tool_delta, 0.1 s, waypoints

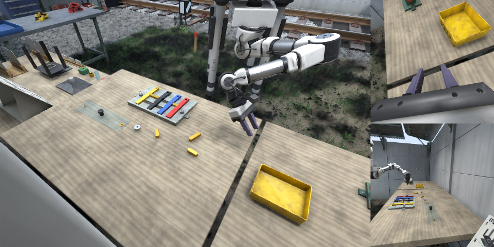R 275 528 509, 51 74 -44, -66 0 -75, 42. Base. Camera 615, 0 70 72, 100 0 0

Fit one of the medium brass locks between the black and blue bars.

R434556440486499517500 B500500500
